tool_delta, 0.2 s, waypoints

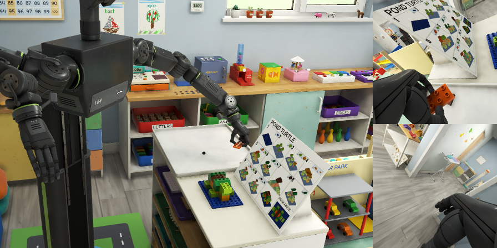R -304 490 838, -1 100 0, 63 1 -77, 81, tips 13 -10 103, 18 89 104, 3 90 105, -11 90 102, -24 88 86. L 282 823 1667, -7 99 -14, -84 1 54, 17, tips 15 -19 91, 14 -58 92, 5 -38 53, -8 -36 47, -18 -35 43. Base. Camera 910, 2 40 92, 100 -5 0

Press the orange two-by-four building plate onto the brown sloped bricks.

R500498500500500500500t500500500 L500501500500500500485t500489495i502513494m500500500r500501500l501501501 B512475500
